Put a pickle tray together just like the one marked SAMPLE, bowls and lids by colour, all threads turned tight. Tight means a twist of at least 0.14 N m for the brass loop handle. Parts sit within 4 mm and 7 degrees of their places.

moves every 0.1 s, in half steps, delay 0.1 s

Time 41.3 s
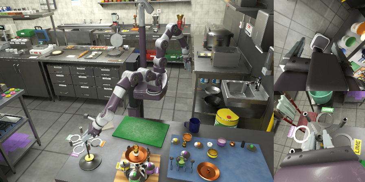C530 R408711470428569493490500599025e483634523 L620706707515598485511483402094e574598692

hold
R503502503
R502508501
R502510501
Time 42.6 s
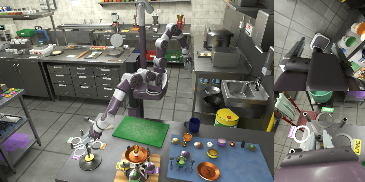C530 R408720470428569493490500599025e482641521 L620706707515598485511483402094e574598692

R503570503
R503570503
R503566503
R504562501
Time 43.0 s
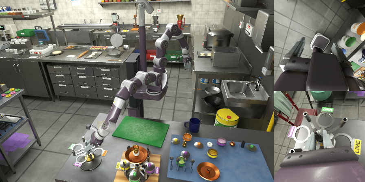C530 R408735471428569493490500600025e480653519 L620706707515598485511483402094e574598692

R502548501
R502534501
R503518503
R503510503
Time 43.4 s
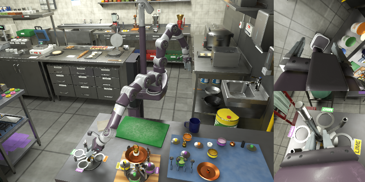C530 R408746471428569493490500599025e480661519 L620706707515598485511483402094e574598692

R502504501
R502504501
hold
R502500501500500500511
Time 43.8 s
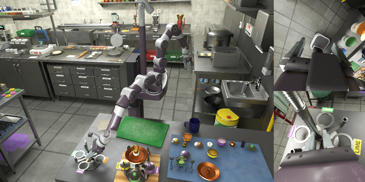C530 R408748471428569493490500599025e480662518 L620706707515598485511483402094e574598692

hold
hold
hold
hold
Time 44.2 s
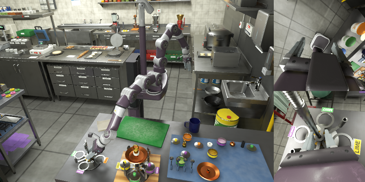C530 R408748471428569493490500599036e480662518 L620706707515598485511483402094e574598692

hold
R509490503
R520480504
R532466509
R545460518500498500523
